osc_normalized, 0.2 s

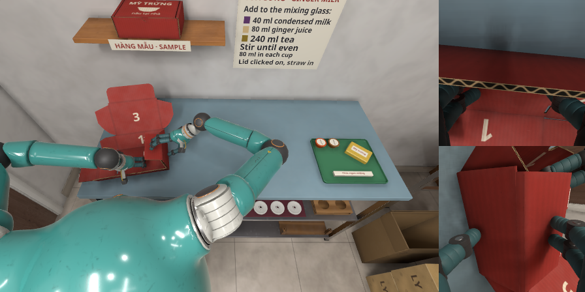R 466 -100 61, 5 77 -63, 3 63 77, 80, tips 0 -46 145, 12 52 146, -12 51 146. L 441 40 22, 43 -7 -90, 4 100 -6, 75, tips 0 47 145, 12 -46 146, -12 -45 147. Base. Camera -121 -193 833, 57 -16 -80, -24 -97 2

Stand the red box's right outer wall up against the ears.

[0.000, 0.000, 0.000, 0.000, 0.000, 0.000, 0.01, 0.000, 0.000, 0.000, 0.000, -0.046, 0.000, 0.000, -0.042, 0.000, 0.000, 0.000, 0.000, 0.000, 0.000, 0.000, -0.21, 0.000, 0.000, 0.000, 0.000, 0.000, 0.000, 0.000, 0.000, 0.000, 0.000, 0.000, 0.000]
